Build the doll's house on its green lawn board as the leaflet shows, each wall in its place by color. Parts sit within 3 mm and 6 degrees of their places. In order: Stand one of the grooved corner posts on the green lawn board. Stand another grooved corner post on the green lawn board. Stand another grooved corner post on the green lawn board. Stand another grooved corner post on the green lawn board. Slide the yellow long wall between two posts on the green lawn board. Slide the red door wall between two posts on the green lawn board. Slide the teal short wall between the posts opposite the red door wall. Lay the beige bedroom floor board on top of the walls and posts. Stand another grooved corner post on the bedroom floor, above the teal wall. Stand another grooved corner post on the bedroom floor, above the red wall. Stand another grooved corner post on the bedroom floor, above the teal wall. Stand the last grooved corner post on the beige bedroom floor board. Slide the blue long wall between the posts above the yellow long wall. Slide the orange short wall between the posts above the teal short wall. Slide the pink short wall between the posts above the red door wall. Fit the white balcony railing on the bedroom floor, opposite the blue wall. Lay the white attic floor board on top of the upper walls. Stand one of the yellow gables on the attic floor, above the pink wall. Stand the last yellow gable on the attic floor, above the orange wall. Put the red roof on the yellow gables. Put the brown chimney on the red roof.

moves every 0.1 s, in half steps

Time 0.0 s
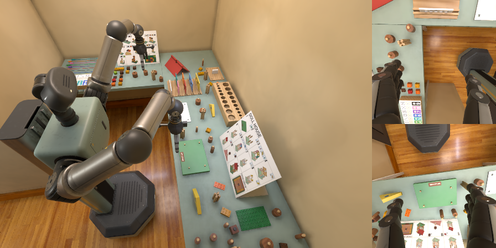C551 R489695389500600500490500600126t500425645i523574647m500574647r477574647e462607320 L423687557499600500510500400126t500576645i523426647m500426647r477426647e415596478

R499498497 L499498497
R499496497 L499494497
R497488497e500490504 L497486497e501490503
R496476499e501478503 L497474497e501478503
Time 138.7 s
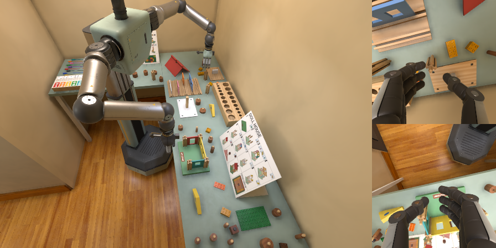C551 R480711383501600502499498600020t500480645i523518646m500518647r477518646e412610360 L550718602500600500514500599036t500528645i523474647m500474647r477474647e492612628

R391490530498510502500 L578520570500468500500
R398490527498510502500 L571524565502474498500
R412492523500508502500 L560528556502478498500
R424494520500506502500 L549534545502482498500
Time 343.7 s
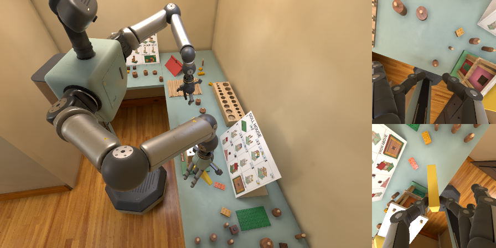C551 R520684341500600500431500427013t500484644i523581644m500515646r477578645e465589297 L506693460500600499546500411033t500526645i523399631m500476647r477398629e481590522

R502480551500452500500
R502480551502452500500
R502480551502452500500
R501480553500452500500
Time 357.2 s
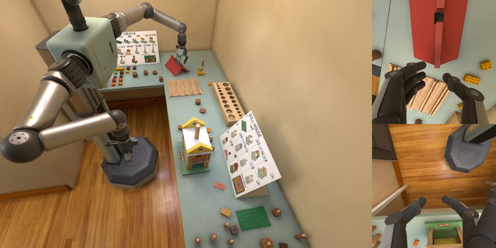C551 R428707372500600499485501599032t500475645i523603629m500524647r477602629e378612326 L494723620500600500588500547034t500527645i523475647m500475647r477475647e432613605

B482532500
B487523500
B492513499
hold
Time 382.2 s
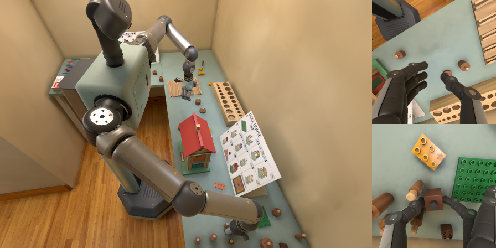C551 R564747289500600500596500529032t500475645i523601630m500524647r477603629e501633292 L507708487500600500537500593026t500523645i523479646m500479647r477479646e468612543

Rt500503499i500501499m500496499r500499501
Rt500508497i500499501m500486495r500496503
Rt500514495i500496504m500477491r500494505
Rt500516494i500493506m500475490r500494505
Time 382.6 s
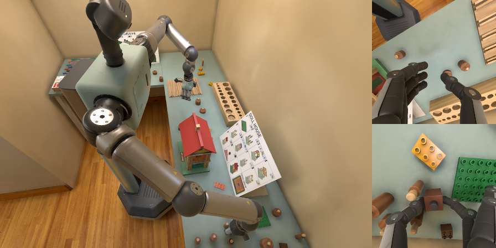C551 R564747289500600500596500529028t500476644i523598633m500522646r477599632e501633292 L507708487500600500537500593026t500523645i523479646m500479647r477479646e468612543

R498498500t500517494i500493506m500475490r500494505
R498482500i500494505r500494505
R498452500i500495504r500493505e500462484
R498420500i500496503r500493505
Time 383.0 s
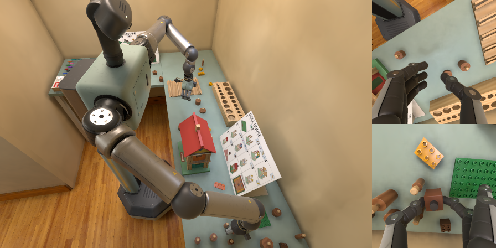C551 R564741289500600500596500529028t500476644i523591639m500522646r477591638e500629290 L507708487500600501537500593026t500523645i523479646m500479647r477479646e468612543

R496398501
R492388513500494500500r500496502
R486386526500486502500
R478398547502478502500
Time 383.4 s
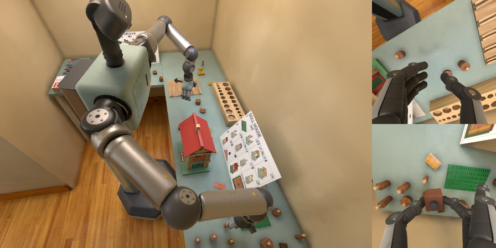C551 R562720291501600500594499534028t500476644i523589640m500522646r477586641e496614282 L507708487500600501537500593026t500523645i523479646m500479647r477479646e468612543

R471408566502472502500r500496502e486442484
R463420581502468502500r500495503e489448490
R459430591502466502500e496458499
R457436592502464500500e501464506
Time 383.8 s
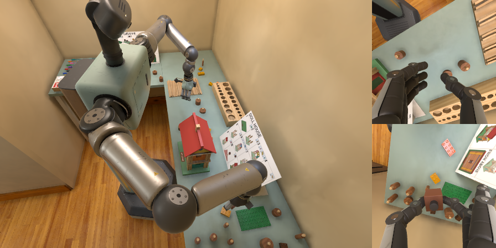C551 R554700310501600501582499558028t500476644i523589640m500522646r477582644e492603278 L507708487500600501537500593026t500523645i523479646m500479647r477479646e468612543

R457438592500464500500e506450515
R459436595502462500500e511446522
R459438595502460502500e514452526
R457438594502460502500e515442535
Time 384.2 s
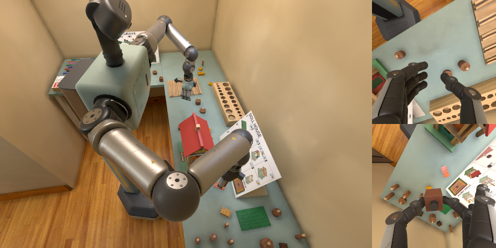C551 R545687331501600501561499579028t500476644i523589640m500522646r477581644e493592282 L507708487500600500537500593026t500523645i523479646m500479647r477479646e468612543

R458438591502460500500e514442539
R458436591502460500500e514450539
R457436592502460500500e515446547
R457436594502460500500e513436559
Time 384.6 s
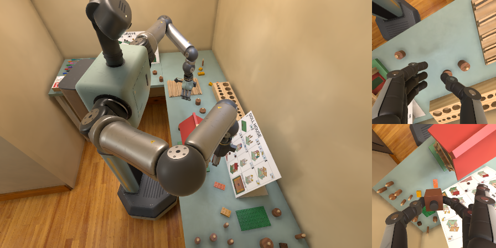C551 R536673351501600501535499594028t500476644i523589640m500522646r477581644e496580290 L507708487500600500537500593026t500523645i523479646m500479647r477479646e468612543

R457438592502460502500e511442558
R458438591502462502500e511454556
R458436591502464500500e509458556
R460438589502466498500e507460558
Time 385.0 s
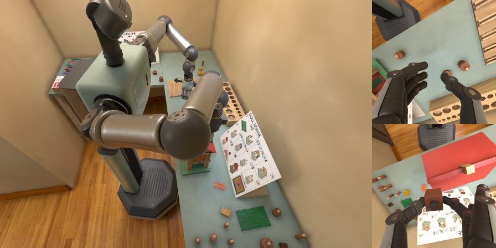C551 R527660372500600502507498600028t500476644i523589640m500522646r477581644e498568303 L507708487500600500537500593026t500523645i523479646m500479647r477479646e468612543

R461442583502470500500e505464557
R464452577502476500500e505470557
R467464572502480500500e506476554
R471484556502484500500
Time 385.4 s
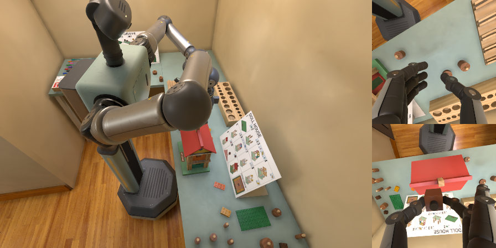C551 R520651389500600502489498599028t500476644i523589640m500522646r477581644e499561315 L507708487500600500537500593026t500523645i523479646m500479647r477479646e468612543

R477506541502490500500
R486520526500494500500
R492522511
R496516501
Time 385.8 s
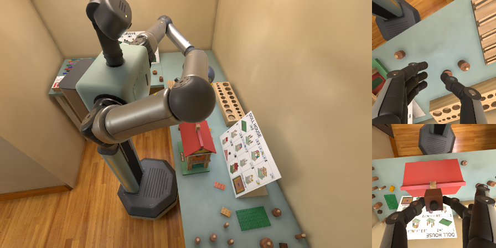C551 R517654394500600502485498599028t500476644i523589640m500522646r477581644e501562321 L507708487500600500537500593026t500523645i523479646m500479647r477479646e468612543

R496506497502500500500
R496500497
hold
hold
hold
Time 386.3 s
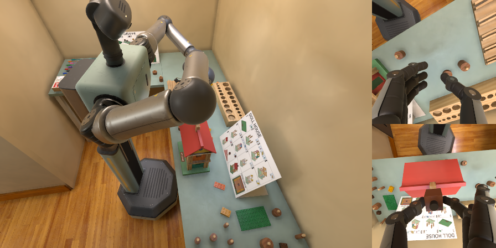C551 R517655394499600502485497599028t500476644i523589640m500522646r477581644e502563321 L507708487500600500537500593026t500523645i523479646m500479647r477479646e468612543

hold
R499498496
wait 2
R496500497
hold
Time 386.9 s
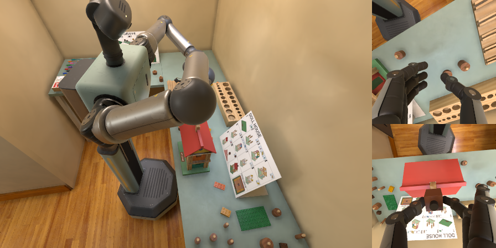C551 R517655394499600502485497599028t500476644i523589640m500522646r477581644e502563321 L507708487500600500537500593026t500523645i523479646m500479647r477479646e468612543

R496502497
R498518498498500500500
R500534498
R500536498498500502500
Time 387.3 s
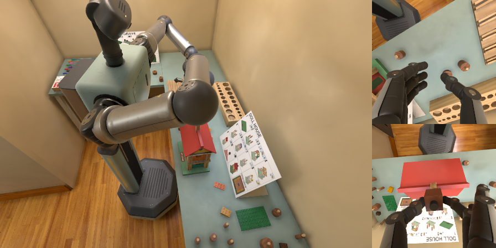C551 R518660394499600501485499599028t500476644i523589640m500522646r477581644e504565322 L507708487500600500537500593026t500523645i523479646m500479647r477479646e468612543

R501530496
R498518498
R496508497
R496502497
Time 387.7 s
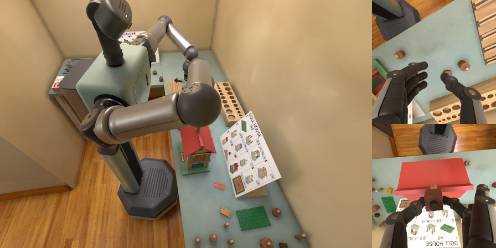C551 R518664393498600501485499599028t500476644i523589640m500522646r477581644e505567323 L507708487500600500537500593026t500523645i523479646m500479647r477479646e468612543

hold
hold
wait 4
R496500497
R498506498502500500500
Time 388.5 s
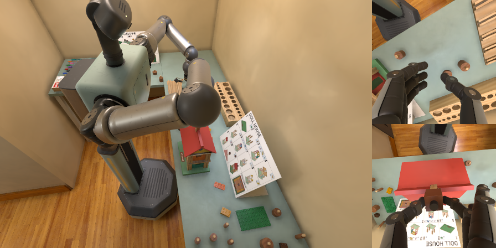C551 R518664393499600501485499599028t500476644i523589640m500522646r477581644e506567323 L507708487500600500537500593026t500523645i523479646m500479647r477479646e468612543

R498510500
R498510500
R498508498
R498508498e501500504
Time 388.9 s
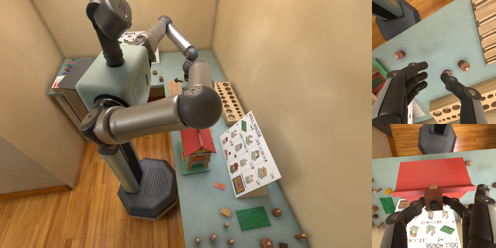C551 R518666394498600502485498599028t500476644i523589640m500522646r477581644e506569323 L507708487500600500537500593026t500523645i523479646m500479647r477479646e468612543

R496510497
R496510497
R498510498
R500508498
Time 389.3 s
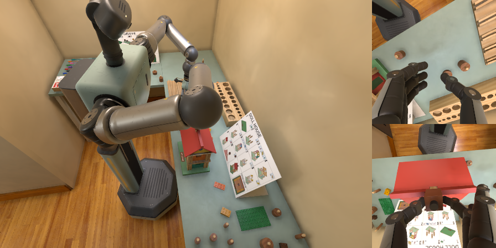C551 R518669393498600502485498599028t500476644i523589640m500522646r477581644e507570323 L507708487500600500537500593026t500523645i523479646m500479647r477479646e468612543

R498508498
R498510498
R498510498
R498510498
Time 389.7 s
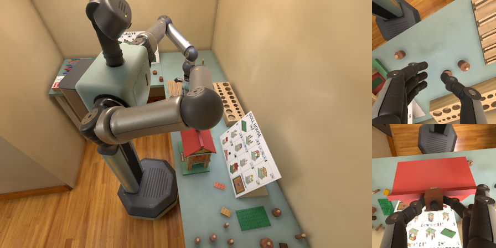C551 R518671393498600502485498599028t500476644i523589640m500522646r477581644e508571324 L507708487500600500537500593026t500523645i523479646m500479647r477479646e468612543

R498498498
hold
hold
hold
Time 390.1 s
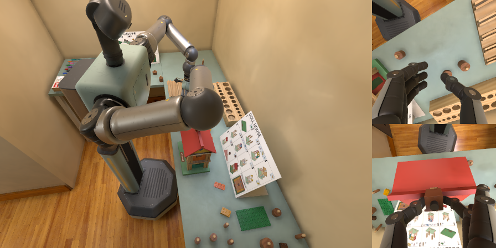C551 R518671393498600502485498599028t500477644i523589640m500522646r477581644e508571324 L507708487500600500537500593026t500523645i523479646m500479647r477479646e468612543

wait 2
Rt500510497m500483495
Rt500502499m500496499
Rt500499500m500501500
hold
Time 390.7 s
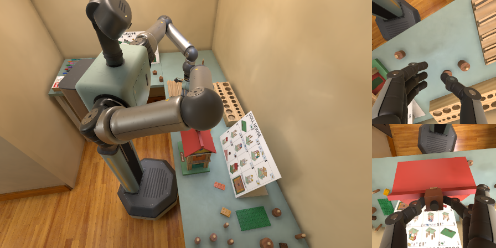C551 R518671393498600502485498599030t500476644i523589640m500523646r477581644e508571324 L507708487500600500537500593026t500523645i523479646m500479647r477479646e468612543

Rt500499500
Rm500500499
Rt500496500m500503500
Rt500493500i500505496m500507500r500509495
Ri500509493r500515490
Rm500504500r500515490
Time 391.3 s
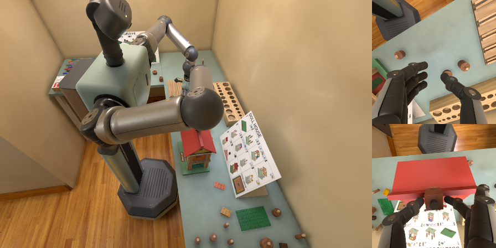C551 R519671393498600502485498599040t500470644i523590639m500529646r477586642e508571324 L507708487500600500537500593026t500523645i523479646m500479647r477479646e468612543

R496490497i500507495r500512491
R496462497r500508493
R500436490i500504497
R503418470i500505496r500503497
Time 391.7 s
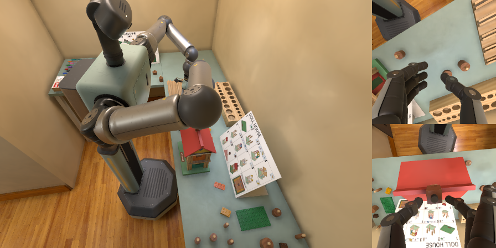C551 R519664393498600502485498599046t500468644i523597634m500531646r477600631e505567322 L507708487500600500537500593026t500523645i523479646m500479647r477479646e468612543

R507424444i500505496
R512466411e460484429
R518510387r500501499e466506418
R519534381t500500501
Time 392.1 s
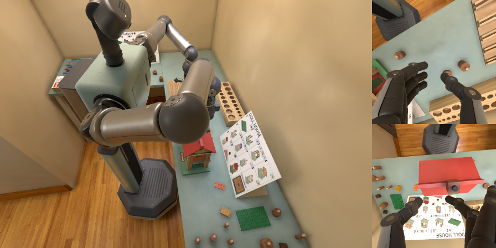C551 R522656376499600502485498599046t500467644i523602630m500531646r477602629e496564306 L507708487500600500537500593026t500523645i523479646m500479647r477479646e468612543

R514542383498500500500i500501499
R508546384
R496546386e457534422
R481546388498500498500e449534423
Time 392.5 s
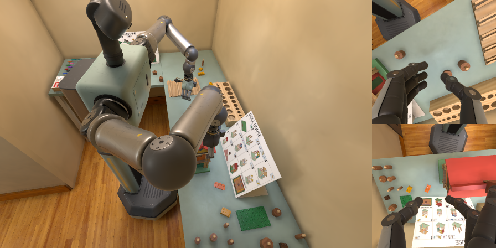C551 R524664353498600502485498599046t500467645i523602629m500531646r477602629e489572288 L507708487500600500537500593026t500523645i523479646m500479647r477479646e468612543

R466548392e443538424
R451548397e435544425
R438548403e426548428
R425546411e416552430
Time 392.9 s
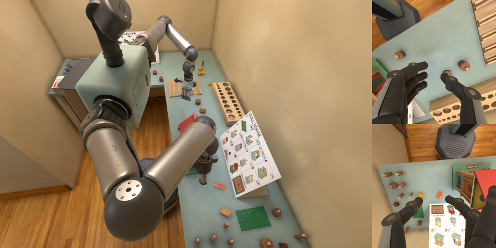C551 R517675330499600501485499599046t500467645i523603629m500531646r477602629e473581271 L507708487500600500537500593026t500523645i523479646m500479647r477479646e468612543

R415544420e407558437
R412544428498502498500e397564443
R415546434
R424554442498500500500
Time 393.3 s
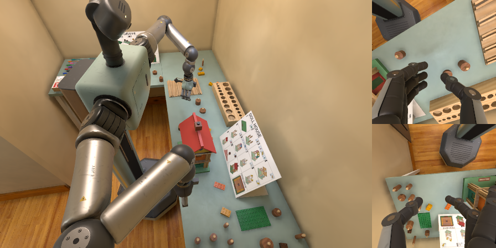C551 R496687311500600501485499599046t500467645i523603629m500531646r477602629e450596257 L507708487500600500537500593026t500523645i523479646m500479647r477479646e468612543

R438558454
R455562467
R471560477e468542495
R484554487e486528498
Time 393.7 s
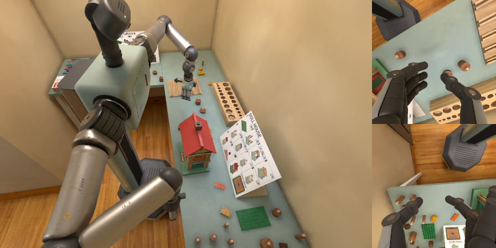C551 R487700303500600500485500599046t500467645i523603629m500531646r477602629e436609254 L507708487500600501537499593026t500523645i523479646m500479647r477479646e468612543

R491542495e498516500 Le500502500
R494528497e506506499
R496518499e506504501 Le502496498
R498508500
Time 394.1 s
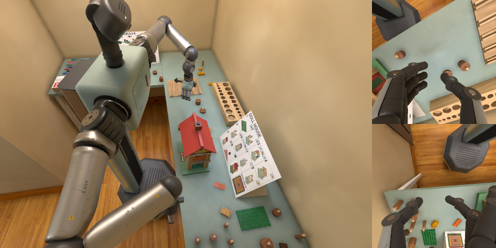C551 R485708302500600500485500599046t500467645i523603629m500531646r477602629e436612254 L507708487500600500537500593026t500523645i523479646m500479647r477479646e468612543

hold
hold
hold
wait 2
R497500504
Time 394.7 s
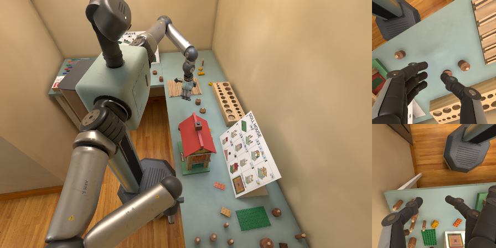C551 R486708302500600500485500599046t500467645i523603629m500531646r477602629e436612254 L507708487500600500537500593026t500523645i523479646m500479647r477479646e468612543

hold
hold
hold
hold
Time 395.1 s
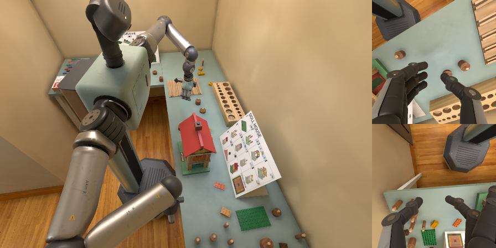C551 R486708302500600500485500599046t500467645i523603629m500531646r477602629e437612254 L507708487500600500537500593026t500523645i523479646m500479647r477479646e468612543

hold
hold
hold
hold
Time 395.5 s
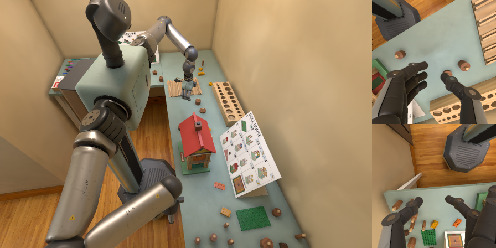C551 R486708302500600500485500599046t500467645i523603629m500531646r477602629e437612254 L507708487500600500537500593026t500523645i523479646m500479647r477479646e468612543

done
